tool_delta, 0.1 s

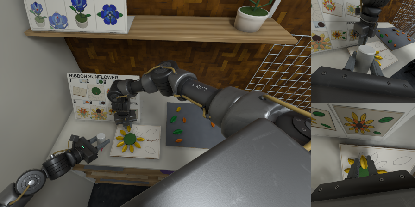R -161 725 409, 0 100 0, 97 0 25, 22. L -251 642 290, 56 42 71, 79 0 -62, 36. Base. Head -29 51. Camera 775, 0 78 63, 100 0 0

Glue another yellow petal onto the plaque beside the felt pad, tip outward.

R503497501500501500491 L501501500500500500491 B500500500 E501500
